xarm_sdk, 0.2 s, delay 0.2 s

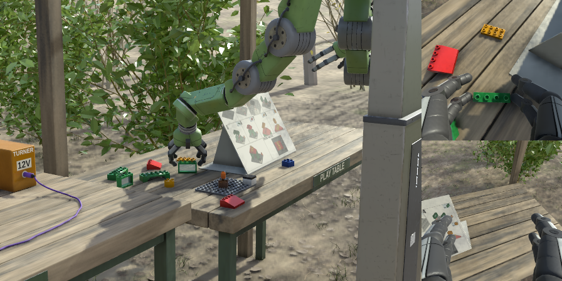R 355 -618 338, 77 -26 -58, -31 -95 1, 126, tips 18 -74 147, 18 74 147, -18 74 147, -18 -74 147. L 609 -39 47, 33 -46 -82, -81 -59 0, 64, tips 18 40 147, 18 -40 147, -18 -42 147, -18 42 146. Base. Camera -629 1782 585, 52 -83 -21, -85 -53 0
right.set_servo_cartesian([354.7, -618.4, 338.4, 178.6, -54.7, -16.9])
right.set_gripper_position(850)
right.move_thumb(18.4, -73.9, 146.7)
right.move_index(18.4, 73.7, 146.7)
right.move_middle(-18.4, 73.7, 146.7)
right.move_ring(-18.4, -73.7, 146.7)
left.set_servo_cartesian([609.4, -39.1, 46.8, 179.9, -34.8, -54.1])
left.set_gripper_position(431)
left.move_thumb(18.3, 39.6, 147.1)
left.move_index(18.4, -40.4, 146.9)
left.move_middle(-18.4, -42.3, 146.7)
left.move_ring(-18.4, 42.4, 146.5)
base.move(0.0, 0.0, 0.0)

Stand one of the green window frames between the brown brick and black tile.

right.set_servo_cartesian([354.2, -618.4, 338.6, 178.6, -54.7, -16.8])
right.move_index(18.4, 73.6, 146.7)
right.move_middle(-18.4, 73.6, 146.7)
right.move_ring(-18.4, -73.6, 146.7)
left.set_servo_cartesian([608.4, -38.8, 43.9, 179.9, -34.8, -54.1])
left.set_gripper_position(332)
left.move_thumb(18.3, 31.3, 145.1)
left.move_index(18.4, -29.4, 144.9)
left.move_middle(-18.4, -32.7, 145.7)
left.move_ring(-18.4, 32.8, 145.5)
base.move(-0.1, 0.0, 0.0)
